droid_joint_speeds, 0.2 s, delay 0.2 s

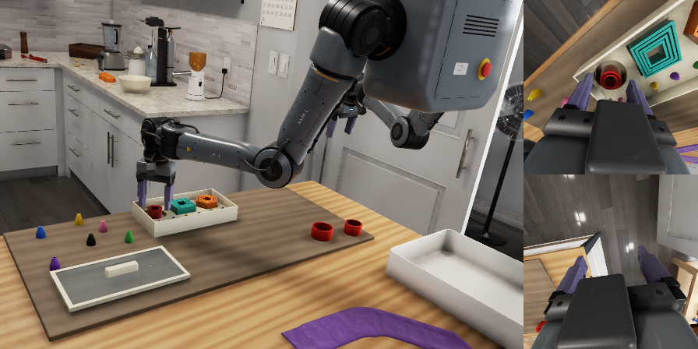R joints 22 3 20 89 -22 -99 1, 567 -378 184, 20 -5 -98, 0 -100 5, 94. L joints 14 6 27 80 -21 -95 -53, 478 436 66, 0 0 -100, -72 -70 0, 63. Torso joints 621. Base. Camera -602 975 608, 72 -61 -34, -61 -78 11

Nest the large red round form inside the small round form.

[0.01, 0.00, -0.01, -0.01, 0.00, 0.00, 0.01, 0.00, -0.44, -0.32, -0.20, 0.70, 0.00, -0.19, 0.20, 0.33, 0.000, 0.000, 0.000, 0.00]
